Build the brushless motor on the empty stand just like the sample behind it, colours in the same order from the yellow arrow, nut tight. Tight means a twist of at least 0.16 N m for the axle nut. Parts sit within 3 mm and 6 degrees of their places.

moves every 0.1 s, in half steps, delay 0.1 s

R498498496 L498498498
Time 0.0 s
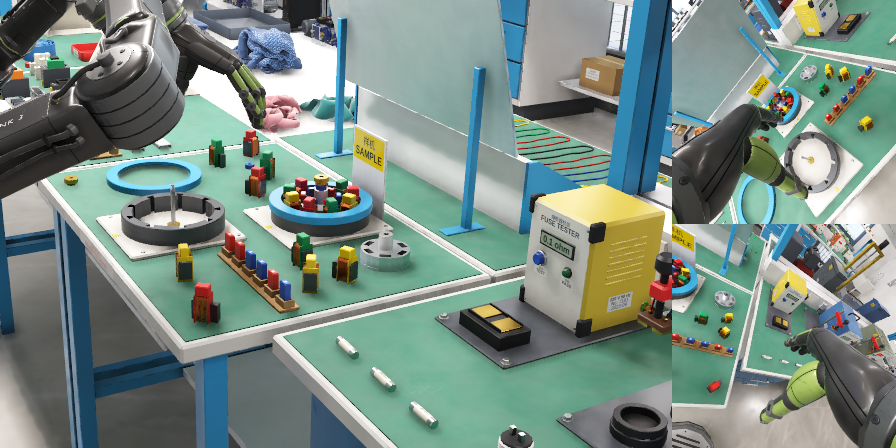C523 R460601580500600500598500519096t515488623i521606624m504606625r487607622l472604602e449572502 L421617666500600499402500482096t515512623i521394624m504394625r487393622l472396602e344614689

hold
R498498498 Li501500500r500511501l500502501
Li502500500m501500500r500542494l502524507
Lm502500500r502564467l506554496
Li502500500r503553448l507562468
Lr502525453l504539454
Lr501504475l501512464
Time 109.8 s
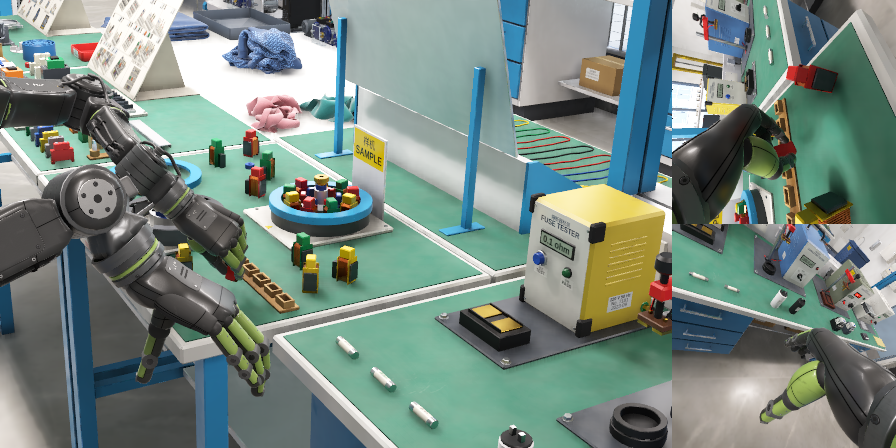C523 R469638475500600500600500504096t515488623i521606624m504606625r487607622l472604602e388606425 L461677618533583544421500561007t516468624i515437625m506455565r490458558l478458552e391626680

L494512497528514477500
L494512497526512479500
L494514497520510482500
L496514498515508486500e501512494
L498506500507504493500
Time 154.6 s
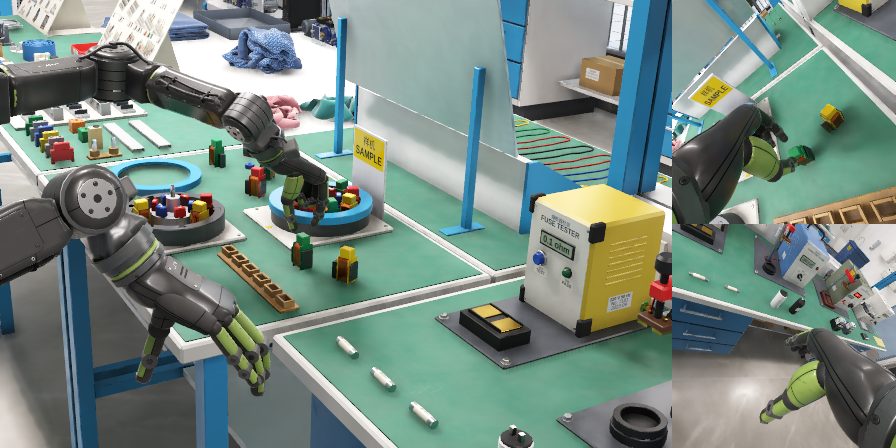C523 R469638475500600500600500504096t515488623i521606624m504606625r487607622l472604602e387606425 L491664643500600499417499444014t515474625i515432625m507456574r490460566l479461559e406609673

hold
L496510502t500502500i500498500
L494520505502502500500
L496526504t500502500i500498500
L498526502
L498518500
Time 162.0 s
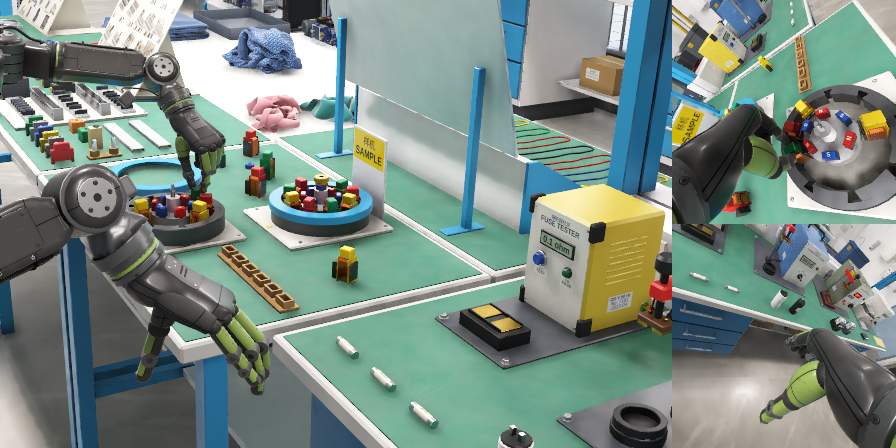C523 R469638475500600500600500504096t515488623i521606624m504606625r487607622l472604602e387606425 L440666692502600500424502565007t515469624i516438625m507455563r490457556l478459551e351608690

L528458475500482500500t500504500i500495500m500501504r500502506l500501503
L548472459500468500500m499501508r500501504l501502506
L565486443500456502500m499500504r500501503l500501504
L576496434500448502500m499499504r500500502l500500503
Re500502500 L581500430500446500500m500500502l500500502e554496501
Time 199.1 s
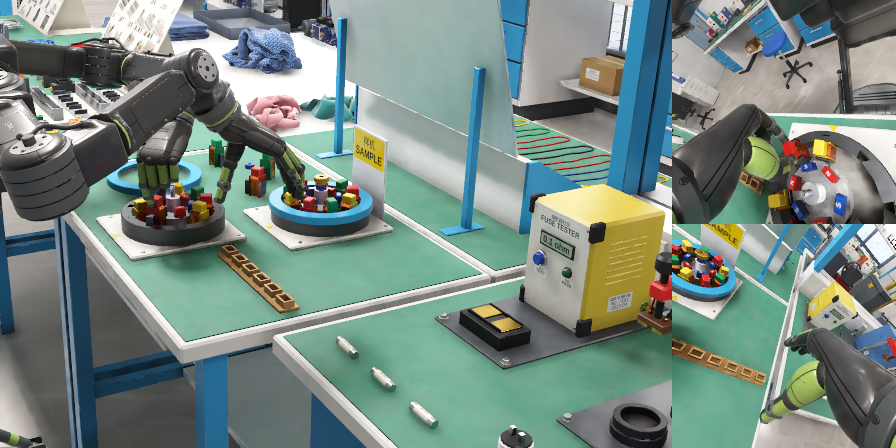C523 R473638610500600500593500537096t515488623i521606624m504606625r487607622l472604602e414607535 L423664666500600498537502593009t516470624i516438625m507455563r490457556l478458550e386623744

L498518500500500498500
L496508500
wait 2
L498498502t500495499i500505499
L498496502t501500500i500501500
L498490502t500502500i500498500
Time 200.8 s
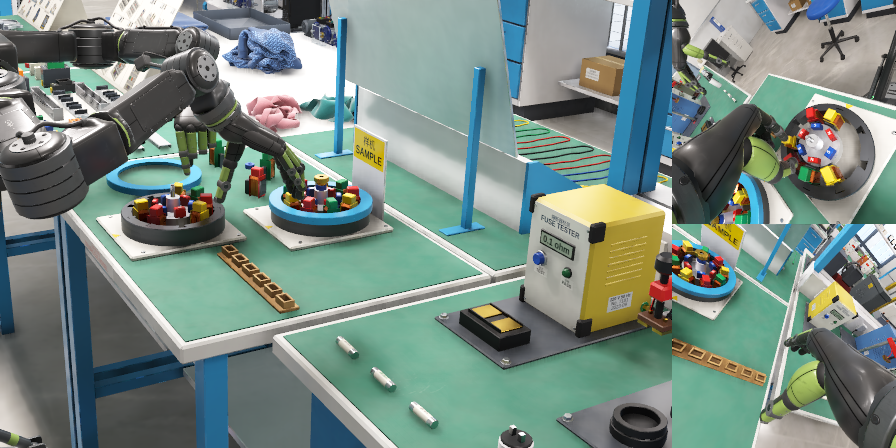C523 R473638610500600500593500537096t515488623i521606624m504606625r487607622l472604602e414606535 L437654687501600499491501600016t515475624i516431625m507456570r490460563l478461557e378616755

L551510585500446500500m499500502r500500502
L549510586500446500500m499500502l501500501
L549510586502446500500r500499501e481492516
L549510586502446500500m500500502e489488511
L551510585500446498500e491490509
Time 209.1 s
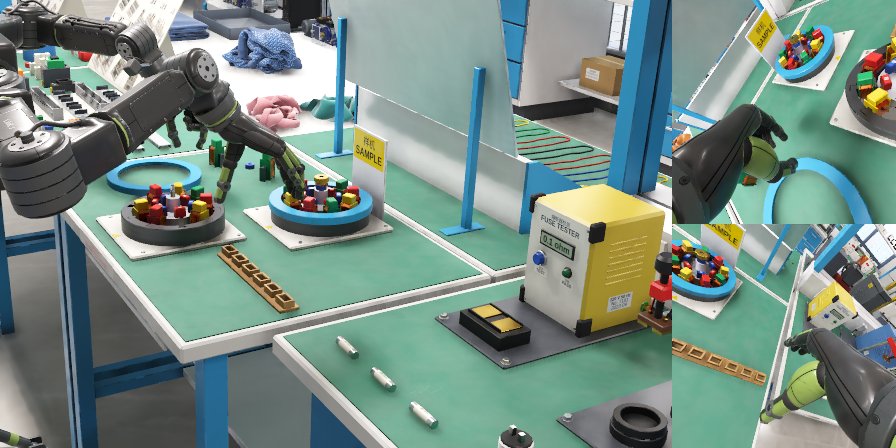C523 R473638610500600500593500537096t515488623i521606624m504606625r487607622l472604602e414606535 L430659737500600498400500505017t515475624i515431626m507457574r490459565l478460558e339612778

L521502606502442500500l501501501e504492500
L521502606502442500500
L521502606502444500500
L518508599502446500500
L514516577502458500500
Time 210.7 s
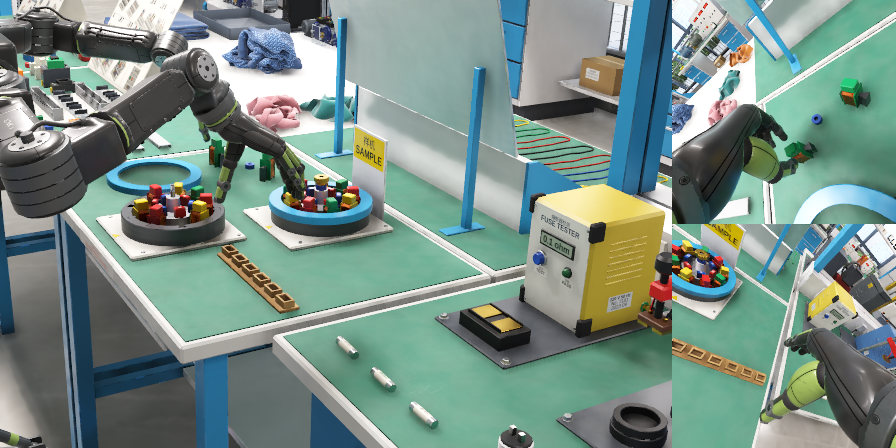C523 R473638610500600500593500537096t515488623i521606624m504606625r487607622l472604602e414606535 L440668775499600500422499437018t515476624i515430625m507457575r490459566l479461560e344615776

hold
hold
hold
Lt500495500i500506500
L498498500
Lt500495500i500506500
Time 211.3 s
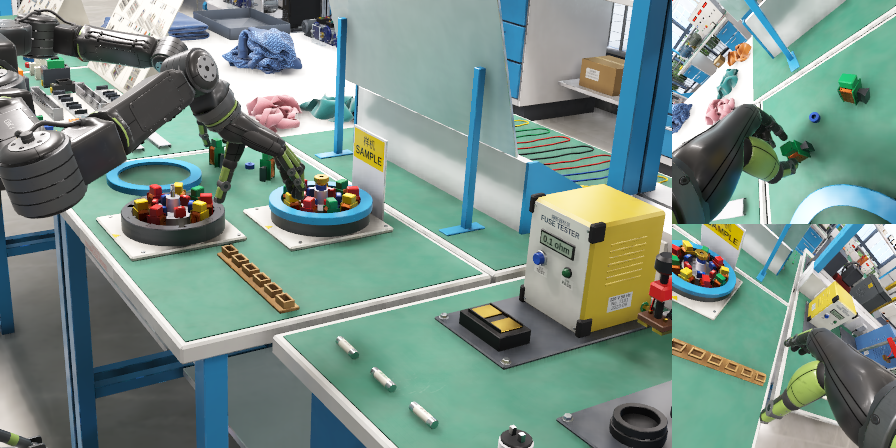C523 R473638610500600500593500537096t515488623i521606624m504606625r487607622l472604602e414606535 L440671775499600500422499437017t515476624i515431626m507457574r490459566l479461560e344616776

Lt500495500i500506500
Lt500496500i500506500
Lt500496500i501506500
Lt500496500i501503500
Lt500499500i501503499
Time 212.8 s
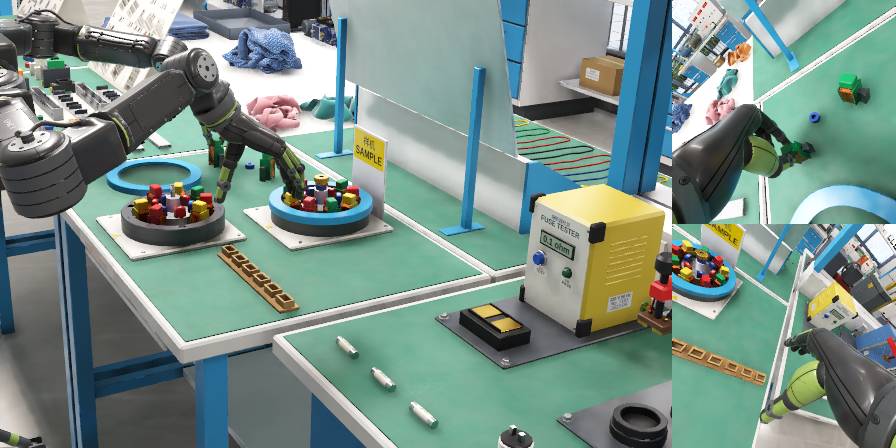C523 R473638610500600500593500537096t515488623i521606624m504606625r487607622l472604602e414606535 L440671775499600500422499437004t515468625i516442626m507456568r491460560l479461554e344616776

L497466488
L497452468500504498500m500500497l500499498e504476502
L496452436500508500500
L495460410500508500500m500499498r500499499l500499499
L496466398500508500500
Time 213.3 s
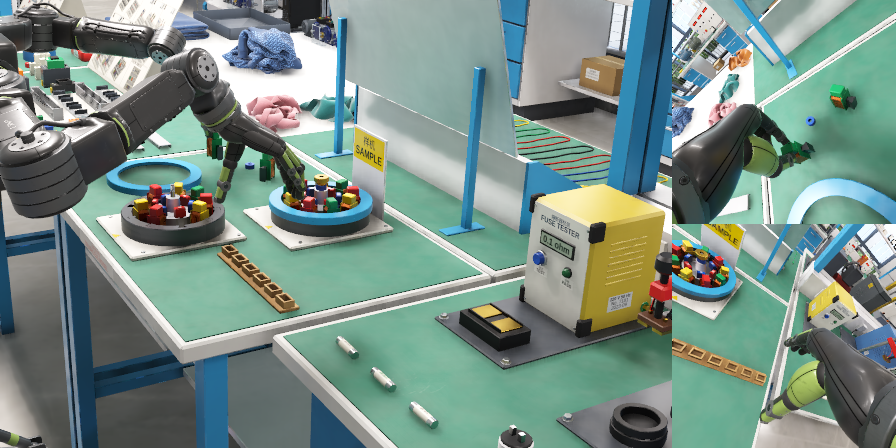C523 R473638610500600500593500537096t515488623i521606624m504606625r487607622l472604602e414606535 L439663768499600500420500439004t515468625i516442626m507456564r490459557l479459551e345612776

L496472396498510500500
L495472392498510500500e535486488
L495472394500510500500e545482484
L495472394500510500500
L493474394500510502500
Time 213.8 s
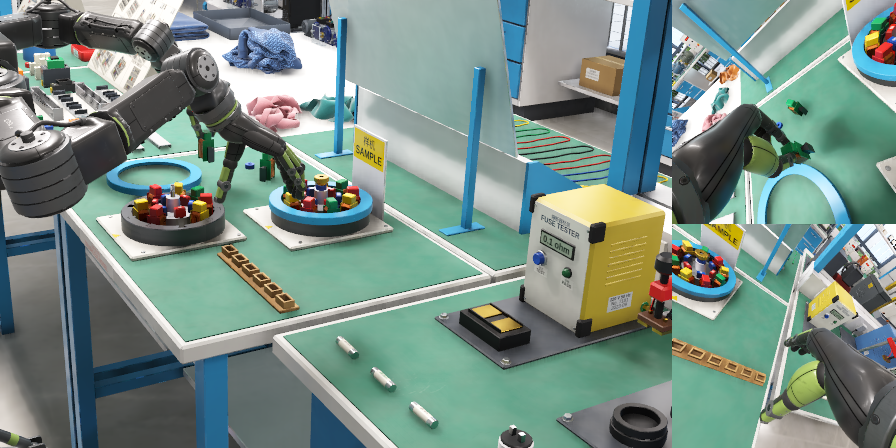C523 R473638610500600500593500537096t515488623i521606624m504606625r487607622l472604602e414606535 L437655740500600500416500446004t515468625i516442626m507455563r490458556l478458551e353609773

L495470394500510500500
L495472394498510500500
L496472396498510500500e562482460
L494472396500510500500e565476449
L494470396500510500500e565480445
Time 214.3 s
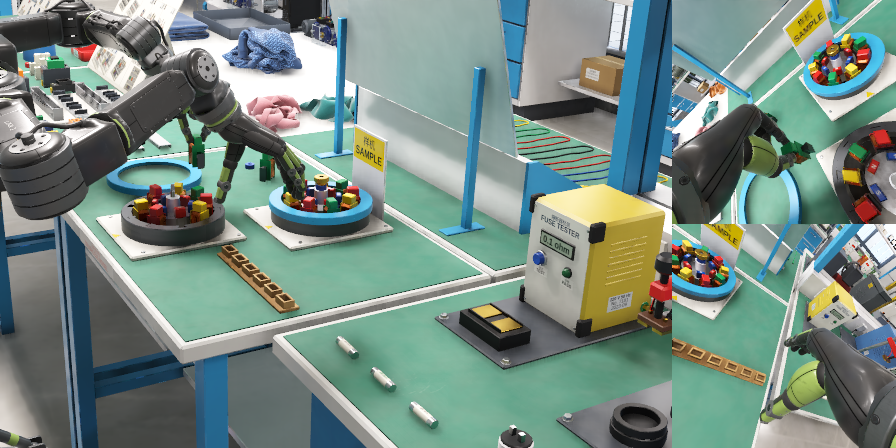C523 R473638610500600500593500537096t515488623i521606624m504606625r487607622l472604602e414606535 L436649712500600500411500454004t515468625i516442626m507455563r490458556l478458551e369606764

L494474396500510502500e563480442
L495468394500510500500
L494484396498510500500
L494498398498510500500e551484429
L495524408500508500500e543480431
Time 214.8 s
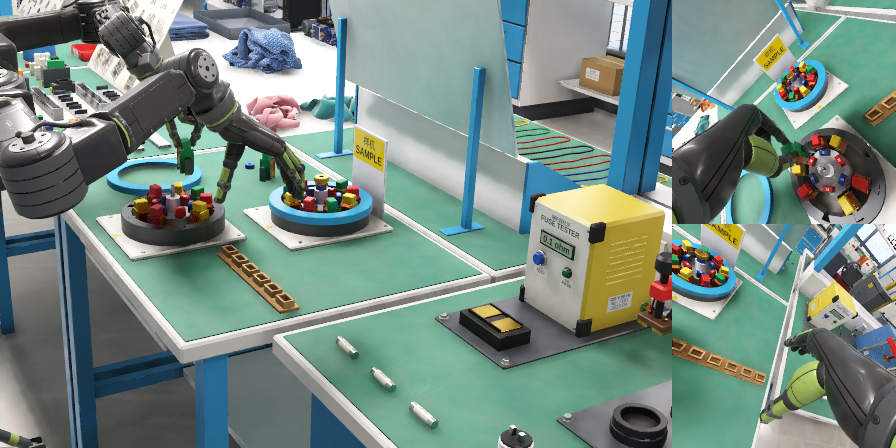C523 R473638610500600500593500537096t515488623i521606624m504606625r487607622l472604602e414606535 L434643683499600501407500463004t515468625i516442626m507455563r490458556l478458551e385601747

L496552424500508498500t502487496i502512496r500499499e534502442
L495564450e524528459
L496560478498502500500e514536477
L498542496e505524491
L498516500
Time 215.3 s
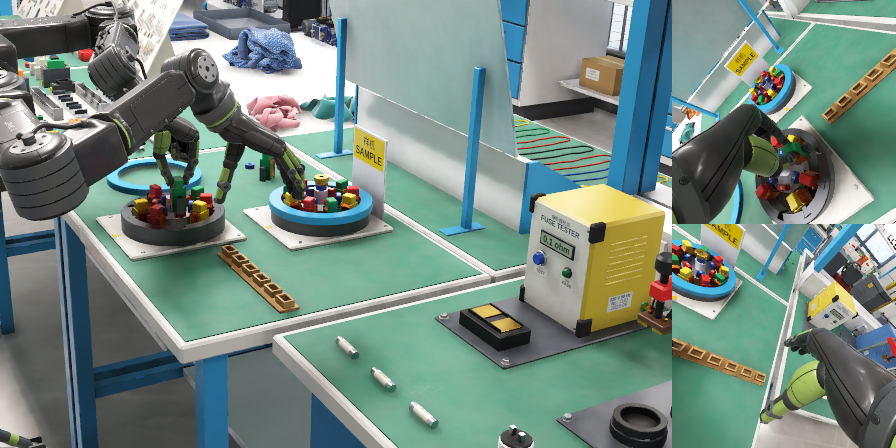C523 R473638610500600500593500537096t515488623i521606624m504606625r487607622l472604602e414606535 L433656666499600501405499468004t515467625i516442626m507455563r490457556l478458551e393604734

hold
hold
L496496500
L496500502500500498500
L498504504498500496500
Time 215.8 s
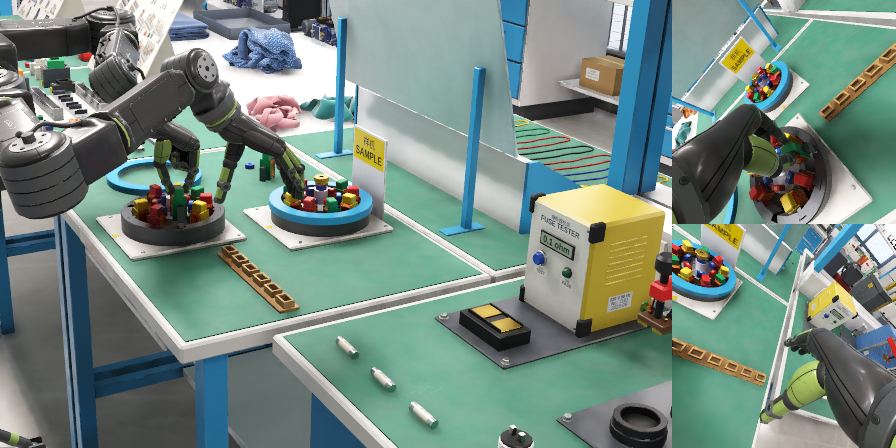C523 R473638610500600500593500537096t515488623i521606624m504606625r487607622l472604602e414606535 L433658666499600500405499468004t515467625i516442626m507455563r490457556l478458551e393605734

L498510504496500496500
L498514502
L496520500
L498526500
L498528500
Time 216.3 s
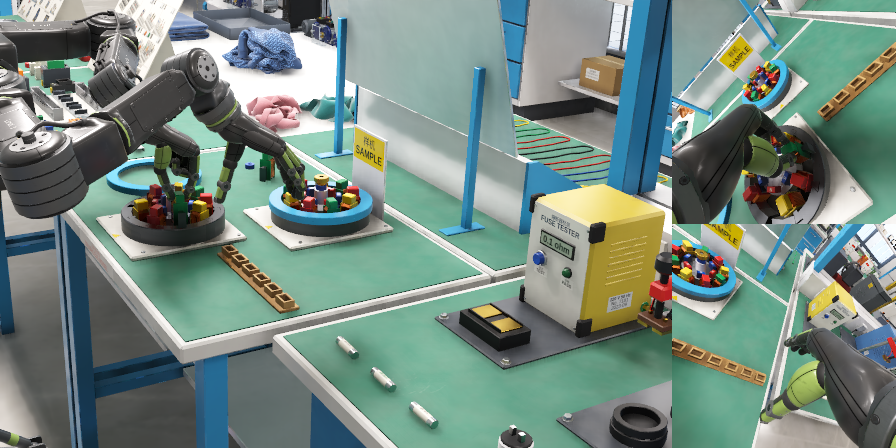C523 R473638610500600500593500537096t515488623i521606624m504606625r487607622l472604602e414606535 L433662666501600498405500468004t516467625i516442626m507455563r490457556l478458551e393607735

L496528502
L496520502
hold
L498498500
hold
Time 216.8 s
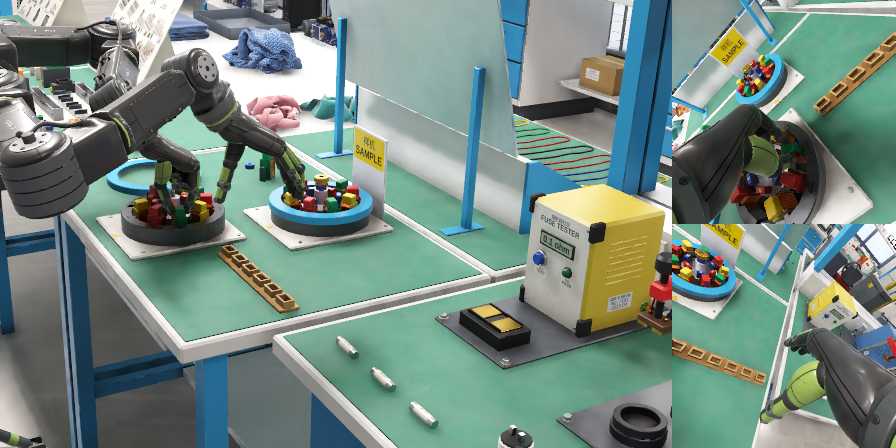C523 R473638610500600500593500537096t515488623i521606624m504606625r487607622l472604602e414606535 L433668666501600498405500468004t516467625i516442626m507455563r490457556l478458551e393611735

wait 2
L496498500t501491497i501509497
L496496500t500497499i500503499
L496490500t500501500i500499500
L496480500t500503500i500497500
L498464504t500505500i499495500
L501452514500502500500t500508500i499491499m500500502r500502504l500501504e497468512
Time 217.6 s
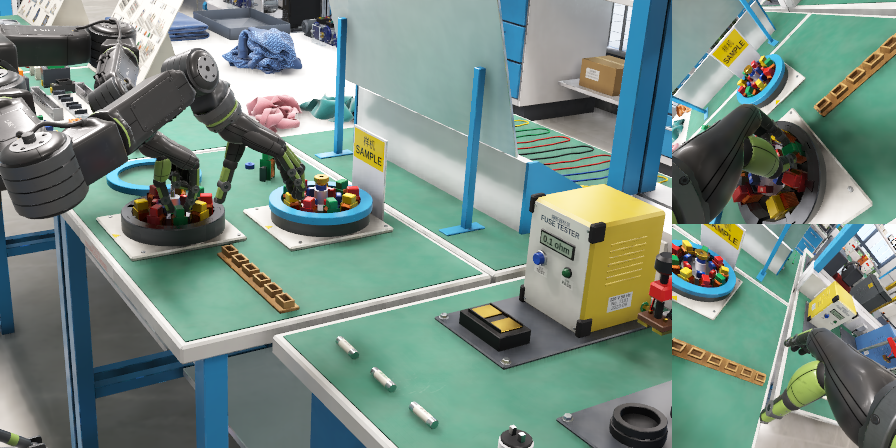C523 R473638610500600500593500537096t515488623i521606624m504606625r487607622l472604602e414606535 L433666666501600498405500468007t515469625i515439626m507455563r490457556l478458551e393611735

L512456539500508500500t500504500i500493499m500501507r500501504l500501503
L521470566500516500500i500497500m500501505r500502507l501502506
L529484590500520500500t500499500m500503505l500501503
L532494601500522500500i500501500m499501504r500500504l500500503
L534498603502522500500r500500502l500500502
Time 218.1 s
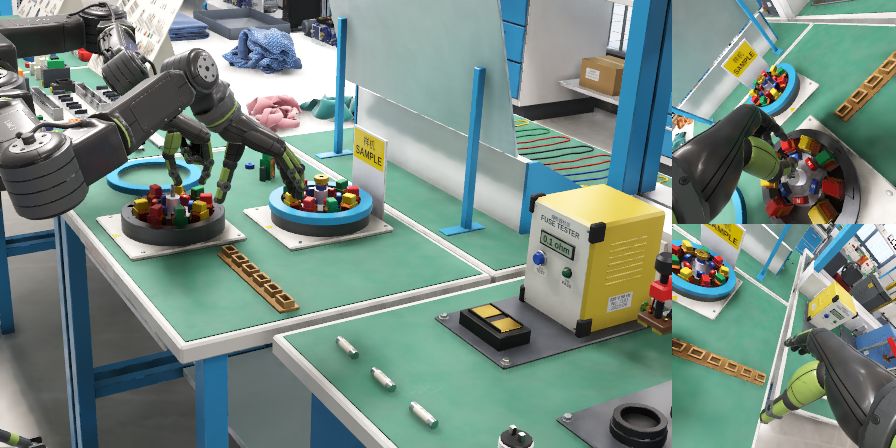C523 R473638610500600500593500537096t515488623i521606624m504606625r487607622l472604602e414606535 L438658679501600498403500477015t515475625i515432626m507457569r490460562l479460556e385605748

L534500603502522500500m500500502r500500502e443498558
Re498500500 L534502601500522500500m500499502r500500502e446496548
L534504603500522500500r500500502l501500501
L533504605500522500500
L534498603500522498500m500499501
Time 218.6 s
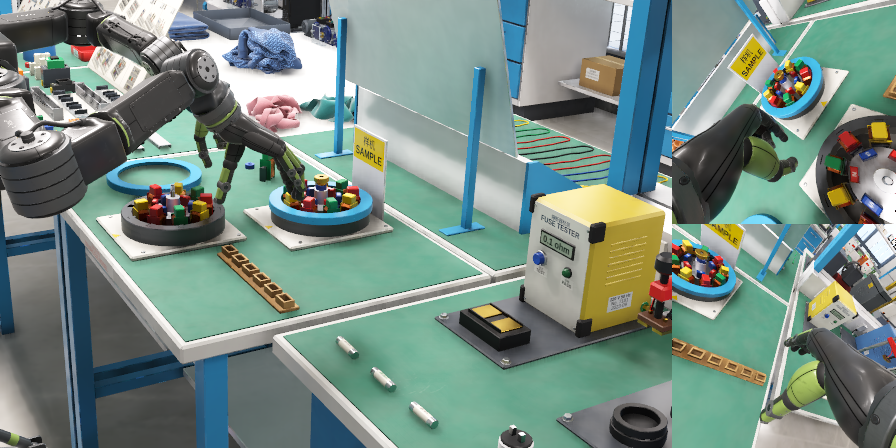C523 R473639610500600500593500537096t515488623i521606624m504606625r487607622l472604602e414606535 L449659706499600499400499498014t515474625i515432625m506457573r490459566l478461558e370605763

L534502603502522500500
L534504603502524500500
L534502603502524500500
L532502603502522498500
L532504601502522498500
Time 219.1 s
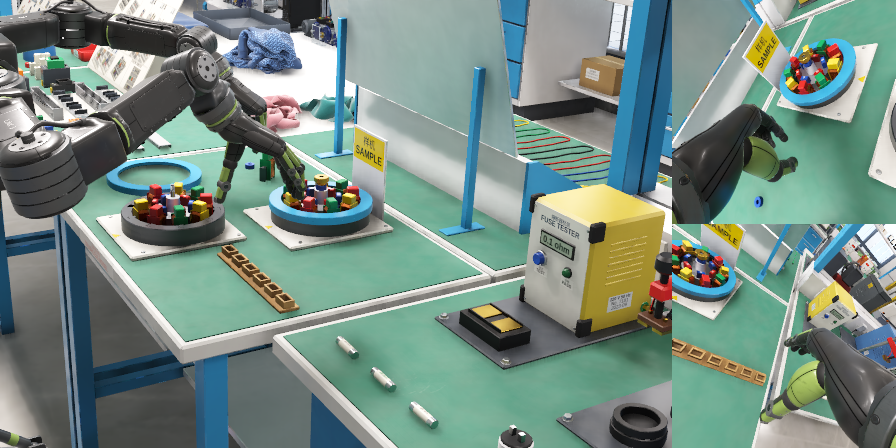C523 R473638610500600500593500537096t515488623i521606624m504606625r487607622l472604602e414606535 L460660734499600499402499519015t515474625i515432625m506456574r490459566l479460559e365608767

L530508598502522500500
L523516574502518500500
L515522549502512498500
L507518525
hold
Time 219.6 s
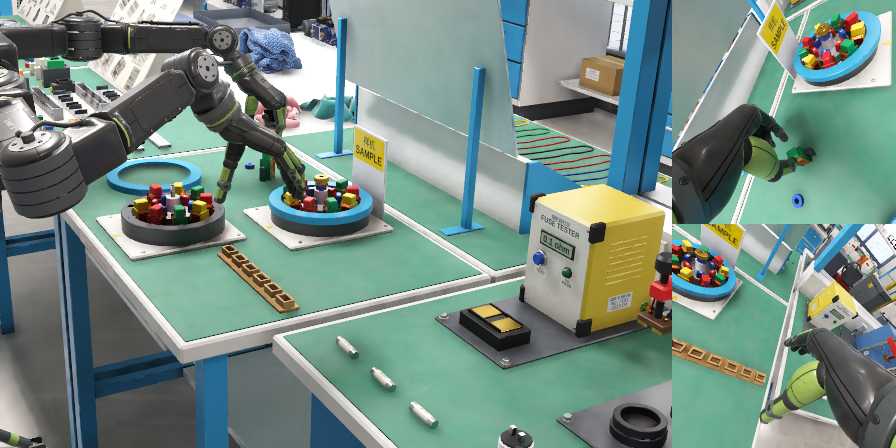C523 R473638610500600500593500537096t515488623i521606624m504606625r487607622l472604602e414606535 L468663755499600499406500535015t515474625i515432625m506456574r490459566l479460559e371614762

L496498500
hold
L498498500500500500500t500502500i500498500
L500508500
L500518498
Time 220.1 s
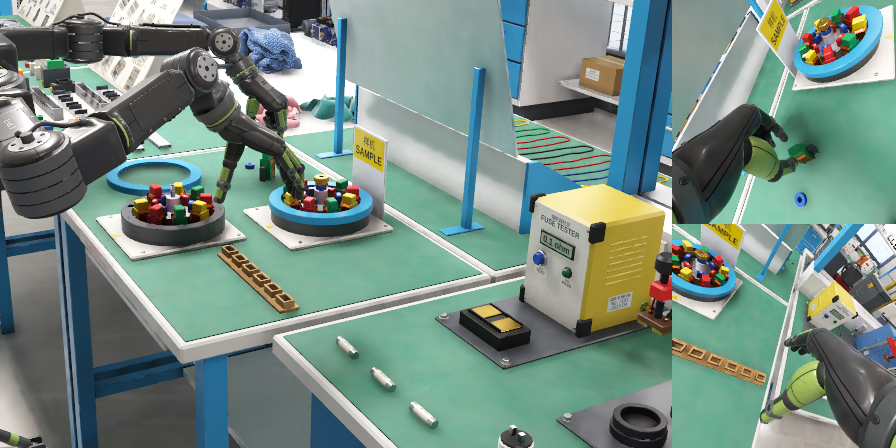C523 R473638610500600500593500537096t515488623i521606624m504606625r487607622l472604602e413606535 L468664756500600500407500536015t515474625i515432625m506456574r490459566l479460559e372615761

L498526500
L498524502
L498516500
hold
L496498500
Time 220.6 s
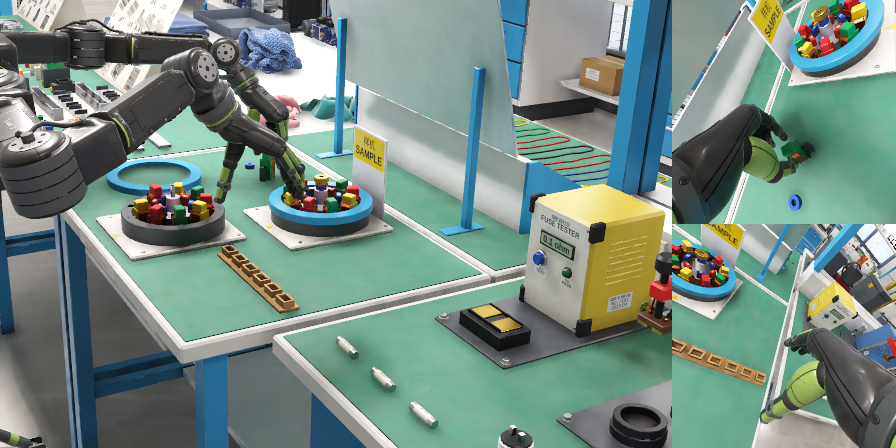C523 R473638610500600500593500537096t515488623i521606624m504606625r487607622l472604602e414606535 L469670756500600500407500536018t515476625i515431625m506456574r490459566l479460559e372618760

Le500490502
hold
hold
Lt500494500i500505500
hold
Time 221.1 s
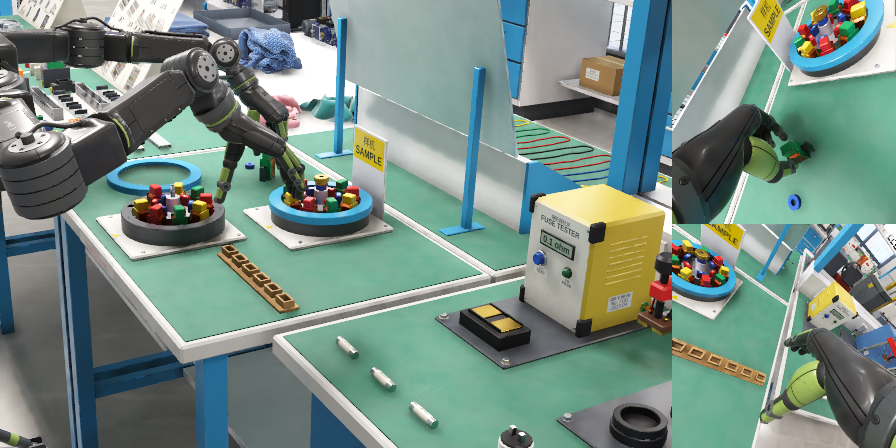C523 R473638610500600500593500537096t515488623i521606624m504606625r487607622l472604602e414606535 L469670756500600500407500536018t515476625i515431625m506456574r490459566l479460559e372617761

Lt500494500i500505500
Lt500495500i500505500
Lt500495500i500505500
Lt499495500i500505500
Lt500495500i501506500
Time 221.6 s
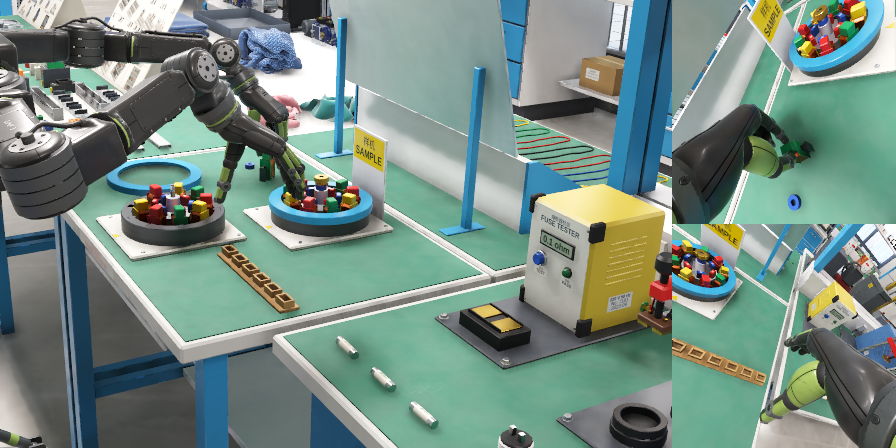C523 R473638610500600500593500537096t515488623i521606624m504606625r487607622l472604602e414606535 L469670756500600500407500536006t515468625i516438626m506456574r490459566l479460559e372617761

Lt500497499i500504499
Lt501493497i501507497m500500498r500500498l500500499
Lt501488496i502511496m500500497r500500497l500500497
Lt501488496i502511496
Lm500500497r500500497
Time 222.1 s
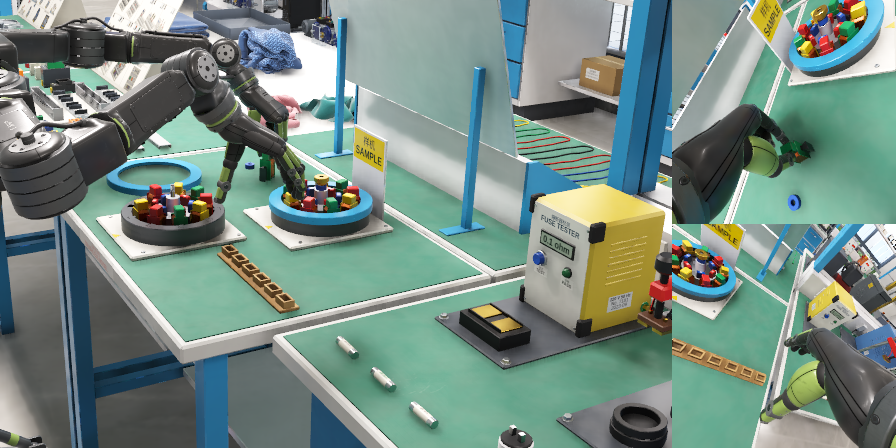C523 R473638610500600500593500537096t515488623i521606624m504606625r487607622l472604602e414606535 L469670756500600500407500536003t515466624i516440625m506456572r490459564l479460557e372617761

Lm500500497r500500497l501499498
Lm500500497l501499498
Lm500500497r500500497l500499498
L496492500
L493474495500502500500m500500497r500500497l500500498
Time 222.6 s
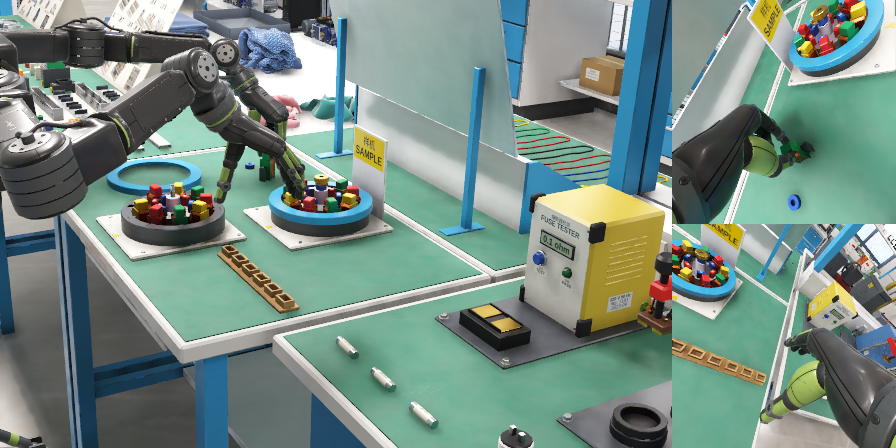C523 R473638610500600500593500537096t515488623i521606624m504606625r487607622l472604602e414606535 L469670756500600500407500536003t515466624i516440625m507456568r490459560l479459554e372617761

L486454485500508500500
L472450463500520500500m500500497r500499498l500499498
L456460444500530500500
L451466435500536500500
L449470433500538500500m500499498r499499499l500500499
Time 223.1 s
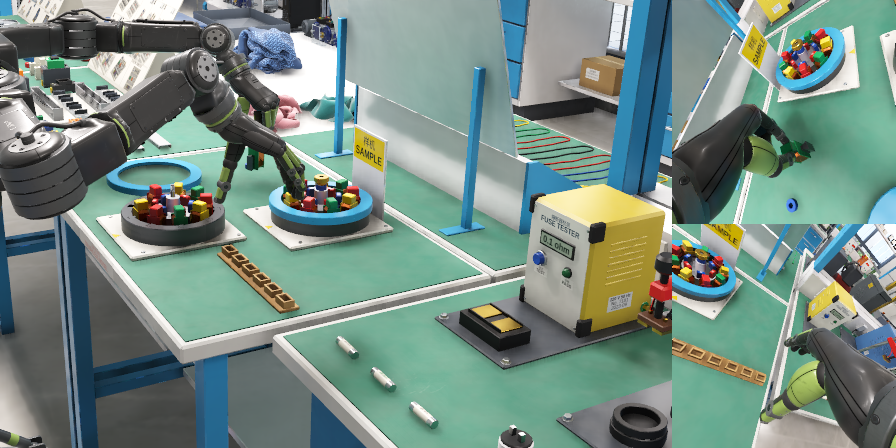C523 R473638610500600500593500537096t515488623i521606624m504606625r487607622l472604602e413606535 L462661747500600500414500551003t515466624i516440625m507456564r490459557l478458552e368613765

L447474429498538500500
L447476429498538500500e487496509
L447474429498540500500t502489497r500499499e491490507
L447474431498540500500
L447476431500538502500
